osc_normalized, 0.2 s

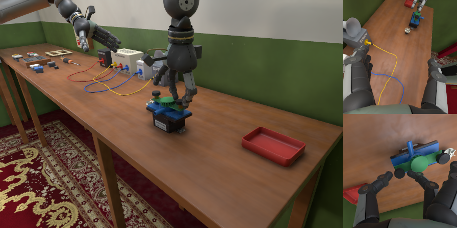R 525 -149 105, 2 9 -100, 10 99 10, 33, tips 0 -26 145, 23 102 129, 0 24 147, -23 102 129. L 485 318 190, 24 -77 -59, -93 -37 9, 126, tips 0 76 145, 23 -74 147, 0 -74 147, -23 -74 147. Base. Camera 198 -604 335, 49 75 -44, 82 -56 -5

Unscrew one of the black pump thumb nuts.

[-0.001, 0.006, -0.010, 0.020, -0.008, -0.665, 0.48, 0.000, 0.000, 0.000, 0.000, 0.000, 0.000, 0.000, 0.000, 0.000, 0.000, 0.000, 0.000, 0.000, 0.000, 0.000, 0.000, 0.000, 0.000, -1.00, 0.000, 0.000, 0.000, 0.000, 0.000, 0.000, 0.000, 0.000, 0.000, 0.000, 0.000, 0.000, 0.000, 0.000, 0.000]
